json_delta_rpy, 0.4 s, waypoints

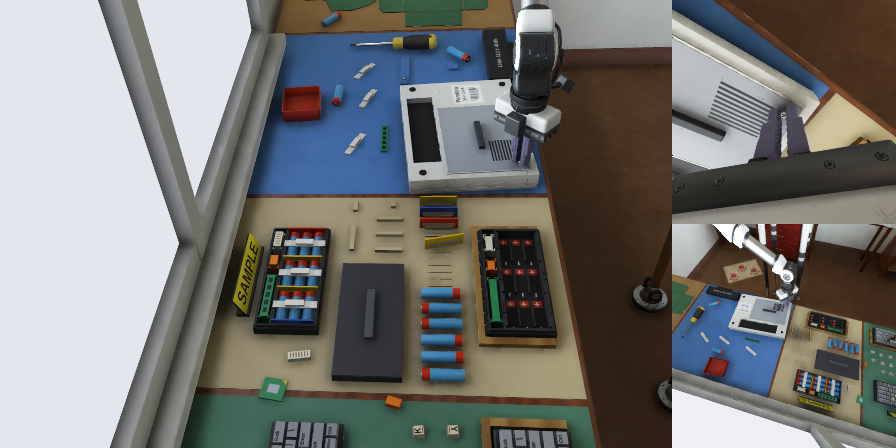R 606 158 815, 0 0 -100, -73 68 0, 8. Base. Camera 813 1228 1679, 11 -71 -69, -99 -7 -8

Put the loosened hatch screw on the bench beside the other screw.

{"arm": {"position": {"x": -0.1, "y": 0.2, "z": 0.0}, "rotation": {"roll": -0.7, "pitch": -0.2, "yaw": 58.6}, "grip": 0.00}}
